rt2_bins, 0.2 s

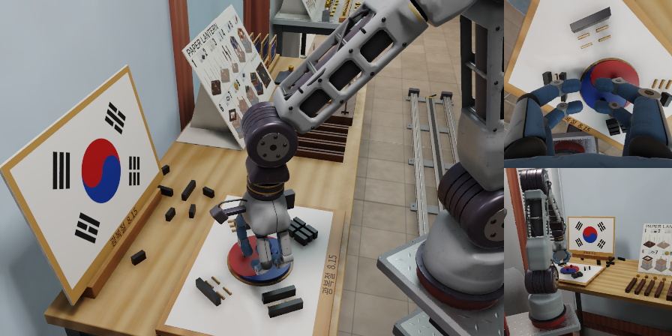R 700 -139 71, 4 0 -100, -10 -100 -1, 16, tips 18 -16 130, 18 16 131, -18 16 130, -18 -16 131. Base. Camera 1004 362 666, -41 -72 -57, -87 49 0

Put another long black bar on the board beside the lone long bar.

0 129 92 129 127 121 140 222 128 128 128 128 128 128 128 128 128 128 128 128 128 128 128
